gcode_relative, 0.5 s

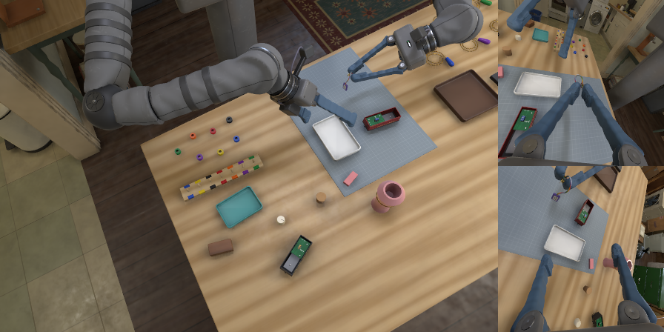R 494 86 136, 24 59 -77, 67 48 57, 124. L 399 211 132, -17 -88 -44, -98 10 19, 4. Camera 857 -193 858, -40 6 -91, 36 93 -9

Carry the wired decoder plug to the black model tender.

T1 G91 G1 X57.4 Y-51.5 Z-15.0 A7.6 B5.9 C-18.0 S124.0
T2 G91 G1 X24.5 Y-16.5 Z0.7 A9.4 B14.5 C12.1 S0.2
